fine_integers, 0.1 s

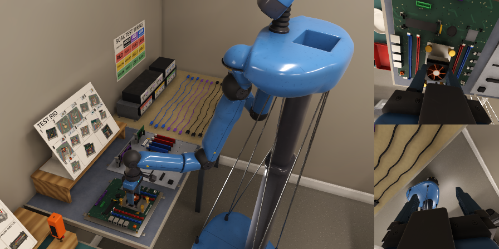R 357 -414 95, 1 1 -100, -29 -96 -1, 94. L 351 521 75, 1 0 -100, 24 -97 0, 49. Base. Camera -344 1247 1178, 42 -70 -58, -83 -55 5
35724,-41430,9460,-30994,4636,-75,9400,35051,52077,7454,-31171,-3830,-101,4867,0,0,0

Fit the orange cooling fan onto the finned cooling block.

35978,-41108,9543,-31035,4642,-38,9400,35060,52066,5479,-31211,-3845,-7,3864,8,-8,-2
